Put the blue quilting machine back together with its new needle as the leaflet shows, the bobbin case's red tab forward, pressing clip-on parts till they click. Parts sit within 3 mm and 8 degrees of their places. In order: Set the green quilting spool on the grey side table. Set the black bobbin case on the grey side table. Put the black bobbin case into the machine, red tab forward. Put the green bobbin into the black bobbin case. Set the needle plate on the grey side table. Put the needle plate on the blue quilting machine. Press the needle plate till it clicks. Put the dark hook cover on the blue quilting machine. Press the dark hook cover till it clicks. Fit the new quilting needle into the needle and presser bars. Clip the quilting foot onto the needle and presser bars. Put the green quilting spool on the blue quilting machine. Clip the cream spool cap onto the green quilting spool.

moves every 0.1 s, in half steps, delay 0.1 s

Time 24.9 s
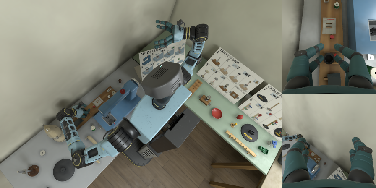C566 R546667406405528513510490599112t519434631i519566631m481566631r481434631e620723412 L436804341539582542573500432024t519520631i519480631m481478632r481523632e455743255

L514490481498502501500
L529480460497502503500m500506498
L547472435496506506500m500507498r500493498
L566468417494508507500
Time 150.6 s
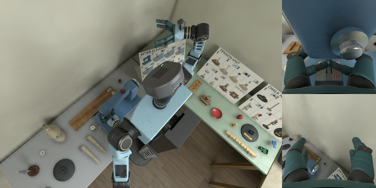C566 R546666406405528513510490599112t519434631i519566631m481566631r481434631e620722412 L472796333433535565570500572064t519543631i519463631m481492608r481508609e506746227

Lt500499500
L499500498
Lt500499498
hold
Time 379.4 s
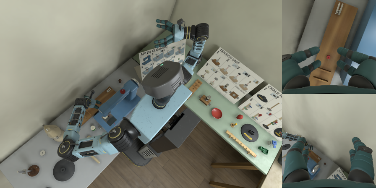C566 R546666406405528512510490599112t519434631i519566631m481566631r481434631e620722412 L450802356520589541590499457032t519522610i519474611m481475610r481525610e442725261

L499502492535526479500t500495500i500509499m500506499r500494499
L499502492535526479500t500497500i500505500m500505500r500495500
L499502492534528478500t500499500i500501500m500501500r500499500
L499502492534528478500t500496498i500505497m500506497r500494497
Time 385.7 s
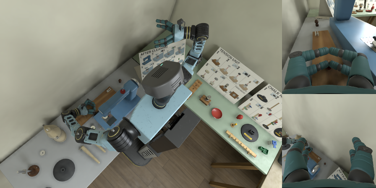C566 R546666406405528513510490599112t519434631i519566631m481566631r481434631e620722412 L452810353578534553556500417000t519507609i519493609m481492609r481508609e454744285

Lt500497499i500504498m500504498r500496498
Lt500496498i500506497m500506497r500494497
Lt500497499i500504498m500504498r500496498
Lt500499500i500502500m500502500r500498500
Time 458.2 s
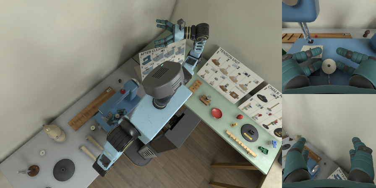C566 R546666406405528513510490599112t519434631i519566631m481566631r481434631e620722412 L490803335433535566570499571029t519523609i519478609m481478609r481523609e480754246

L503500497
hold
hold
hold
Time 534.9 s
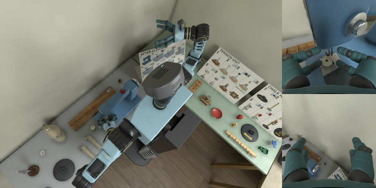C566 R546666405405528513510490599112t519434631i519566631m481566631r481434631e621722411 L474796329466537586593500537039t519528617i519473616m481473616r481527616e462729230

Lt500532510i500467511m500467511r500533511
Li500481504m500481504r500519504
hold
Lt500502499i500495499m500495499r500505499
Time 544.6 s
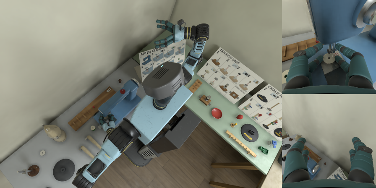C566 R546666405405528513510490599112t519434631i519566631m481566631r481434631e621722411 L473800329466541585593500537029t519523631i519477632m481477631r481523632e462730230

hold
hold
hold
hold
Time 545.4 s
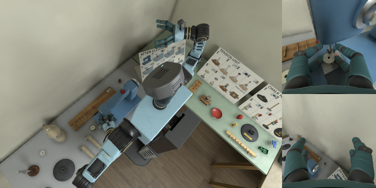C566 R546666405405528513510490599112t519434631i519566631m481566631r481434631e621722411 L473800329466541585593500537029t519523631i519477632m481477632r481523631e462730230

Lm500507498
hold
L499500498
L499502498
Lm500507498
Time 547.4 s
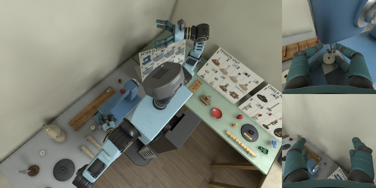C566 R546666405405528513510490599112t519434631i519566631m481566631r481434631e621722411 L473800329466541585593500537029t519523631i519477632m481477631r481523631e462730230

L499500503
hold
hold
Lr500492499
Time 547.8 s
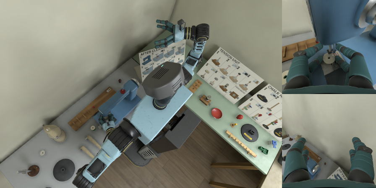C566 R546666405405528513510490599112t519434631i519566631m481566631r481434631e621722411 L473800330466541585593500537029t519523631i519477632m481477631r481523631e462731230

hold
Lr500492498
hold
hold
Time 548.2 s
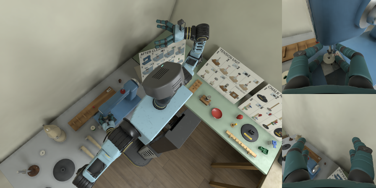C566 R546666405405528513510490599112t519434631i519566631m481566631r481434631e621722411 L473800330466541585593500537029t519523631i519477632m481477631r481523632e462731230

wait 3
Lm500508498
Lr500492497
hold
L500500500
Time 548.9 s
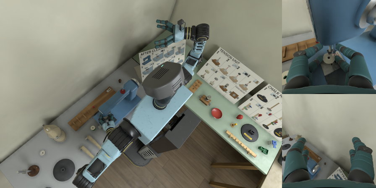C566 R546666405405528513510490599112t519434631i519566631m481566631r481434631e621722411 L473800330466541585593500537029t519523631i519477632m481477631r481522631e462731230

hold
L499500503
hold
hold
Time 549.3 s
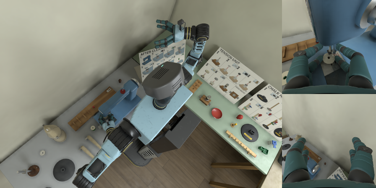C566 R546666405405528513510490599112t519434631i519566631m481566631r481434631e621722411 L473800330466541585593500537029t519523631i519477632m481477631r481522631e462731231

hold
hold
L501500497
L503500497
hold
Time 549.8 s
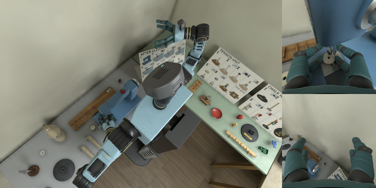C566 R546666405405528513510490599112t519434631i519566631m481566631r481434631e621722411 L473800330466541585593500537029t519523631i519477632m481477631r481522631e462731231

L502500495
hold
Lm500509498r500493499
hold
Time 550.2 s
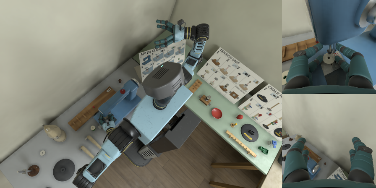C566 R546666405405528513510490599112t519434631i519566631m481566631r481434631e621722411 L473800329466541585593500537029t519523631i519477632m481477631r481522631e462731230

hold
Lr500492498
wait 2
Lm500507498
Lr500491498
hold
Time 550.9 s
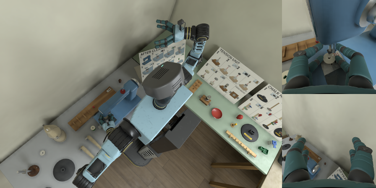C566 R546666405405528513510490599112t519434631i519566631m481566631r481434631e621722411 L473800329466541585593500537029t519523631i519477632m481478631r481523631e462731230

Lr500490497
hold
Lr500490497
L500500500r500490497
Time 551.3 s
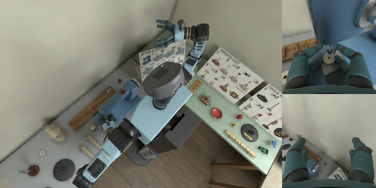C566 R546666405405528513510490599112t519434631i519566631m481566631r481434631e621722411 L473800329466541585593500537029t519523631i519477632m481478631r481523631e462731230

hold
L499498503m500508497
Lm500509497r500490497
hold
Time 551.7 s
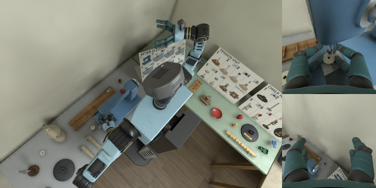C566 R546666405405528513510490599112t519434631i519566631m481566631r481434631e621722411 L473800330466541585593500537029t519523631i519477632m481477631r481522631e462731231

hold
hold
Lm500509498
hold
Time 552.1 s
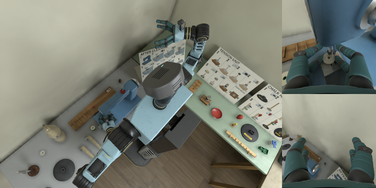C566 R546666405405528513510490599112t519434631i519566631m481566631r481434631e621722411 L473800330466541585593500537029t519523631i519477632m481477631r481522631e462731231

hold
hold
Lm500510498
hold
hold
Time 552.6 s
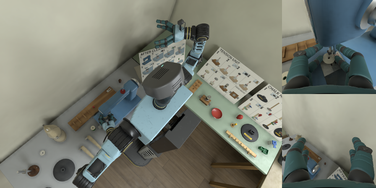C566 R546666405405528513510490599112t519434631i519566631m481566631r481434631e621722411 L473800330466541585593500537029t519523631i519477632m481477631r481522631e462731231

hold
Lr500490497
L502498499
L501496497m500511497
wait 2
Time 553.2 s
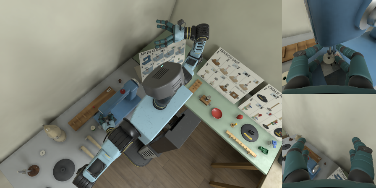C566 R546666405405528513510490599112t519434631i519566631m481566631r481434631e621722411 L473800330466541585593500537029t519523631i519477632m481477631r481522631e462731231

hold
Lr500489498
L501498497
L503498497
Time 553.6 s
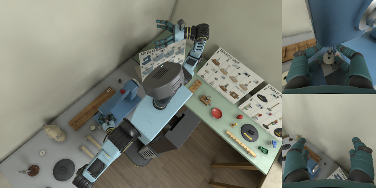C566 R546666405405528513510490599112t519434631i519566631m481566631r481434631e621722411 L473800330466541585593500537029t519523631i519477632m481477631r481522631e462731230

Lr500489497
hold
hold
Lm500512496
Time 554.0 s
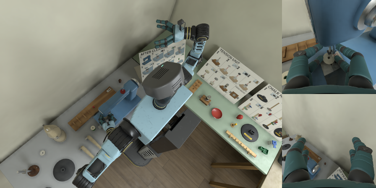C566 R546666405405528513510490599112t519434631i519566631m481566631r481434631e621722411 L473800330466541585593500537029t519523631i519477632m481477631r481522632e462730230

Lr500489496
hold
hold
hold
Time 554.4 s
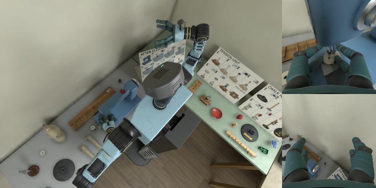C566 R546666405405528513510490599112t519434631i519566631m481566631r481434631e621722411 L473800330466541585593500537029t519523631i519477632m481478631r481523632e462730230

Lr500488496
L501498497m500511497
L501496497
hold
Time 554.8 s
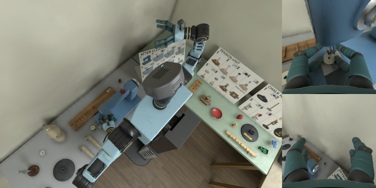C566 R546666405405528513510490599112t519434631i519566631m481566631r481434631e621722411 L473800330466541585593500537029t519523631i519477632m481478631r481523631e462730230

hold
hold
Lr500488496
hold
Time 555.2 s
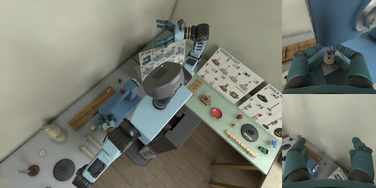C566 R546666405405528513510490599112t519434631i519566631m481566631r481434631e621722411 L473799329466541585593500537029t519523631i519477632m481478631r481523631e462730230

Lr500488496
hold
Lm500499501r500501500
Lm500493502r500506502
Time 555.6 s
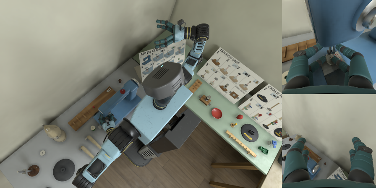C566 R546666405405528513510490599112t519434631i519566631m481566631r481434631e621722411 L473799329466541585593500537029t519523631i519477632m481487629r481513628e462730230

Lm500491503r500508503
Lm500493501r500507502
hold
hold
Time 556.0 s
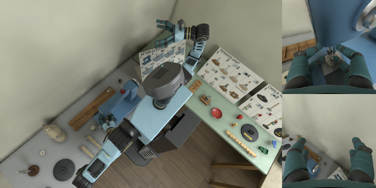C566 R546666405405528513510490599112t519434631i519566631m481566631r481434631e621722411 L473799329466541585593500537029t519523631i519477632m481480631r481520631e462730230

hold
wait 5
L501494497504500500500
L503490497510500503500
L504484494515500505500
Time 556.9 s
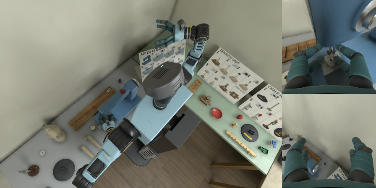C566 R546666405405528513510490599112t519434631i519566631m481566631r481434631e621722411 L473799329466540585593500537029t519523631i519477632m481478631r481522631e462730230

L506480493518500508500
L510480494523500510500
L516482496523500510500
L519488499521500509500
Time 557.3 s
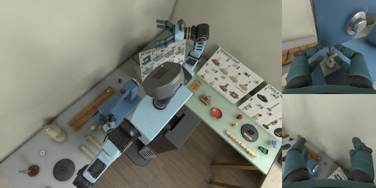C566 R546666405405528513510490599112t519434631i519566631m481566631r481434631e621722411 L474796329464530589593500537029t519523631i519477632m481478631r481522631e463730230

L518492501516500507500
L513498501512500504500
L511500500508500503500
hold
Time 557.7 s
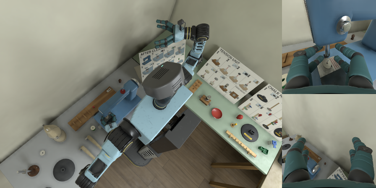C566 R546666405405528513510490599112t519434631i519566631m481566631r481434631e621722411 L477794329463520591593500537029t519523631i519477632m481478631r481522631e465734230

hold
L502500499
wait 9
L499502498
L499504498
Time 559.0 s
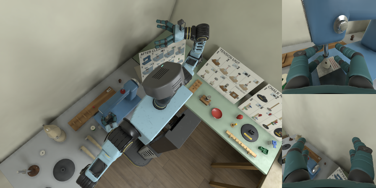C566 R546666405405528513510490599112t519434631i519566631m481566631r481434631e621722411 L477794329463519591593500537029t519523631i519477632m481478631r481522631e466734230

L499506498
L499504498
L497504499
L497502497
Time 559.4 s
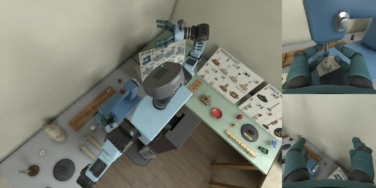C566 R546666405405528513510490599112t519434631i519566631m481566631r481434631e621722411 L477795329463519591593500537029t519523631i519477632m481478631r481522631e466734231

L497502497
L497502497
L497504497
hold
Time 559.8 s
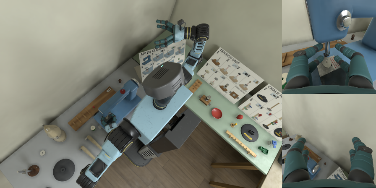C566 R546666405405528513510490599112t519434631i519566631m481566631r481434631e621722411 L476796329463519591593500537029t519523631i519477632m481478631r481522631e466734231

hold
hold
hold
hold
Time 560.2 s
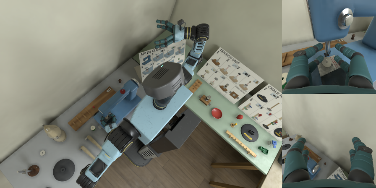C566 R546666405405528513510490599112t519434631i519566631m481566631r481434631e621722411 L476796329463519591593500537029t519523631i519477632m481477631r481522631e466734231

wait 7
L500500500
L500502500
L497502499
L497504499m500501500
hold
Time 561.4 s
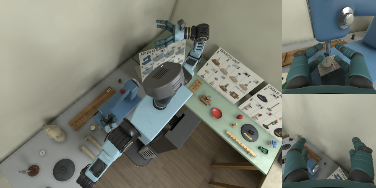C566 R546666405405528513510490599112t519434631i519566631m481566631r481434631e621722411 L476796329463519591593500537029t519523631i519477632m481477631r481522631e466735231

L497504499
hold
L499504498
L499504498
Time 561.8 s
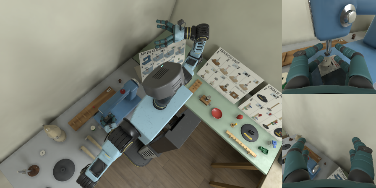C566 R546666405405528513510490599112t519434631i519566631m481566631r481434631e621722411 L475797329463519591593500537029t519523631i519477632m481478631r481522631e466735231

hold
L497504499
hold
hold
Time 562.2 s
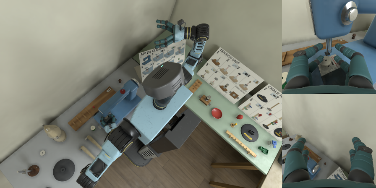C566 R546666405405528513510490599112t519434631i519566631m481566631r481434631e621722411 L475798329463519591593500537029t519523631i519477632m481478631r481522631e466735231

hold
L499500498
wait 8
Lt500512499i500488499
Lt500512499
Lt500510499
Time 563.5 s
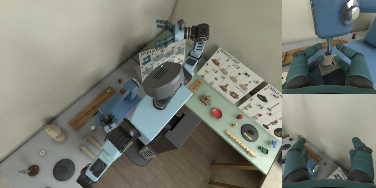C566 R546666405405528513510490599112t519434631i519566631m481566631r481434631e621722411 L475798329463519591593500537039t519528631i519473631m481478631r481522631e466735231

Lt500503500
hold
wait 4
L498500496503500501500
L495498493504500500500
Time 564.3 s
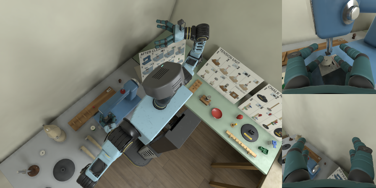C566 R546666405405528513510490599112t519434631i519566631m481566631r481434631e621722411 L475798329463519591593500537052t519534631i519465631m481478631r481522631e466735231

L494498491505500502500
L494498490507500501500
L495500489508500503500
L498500490510500503500
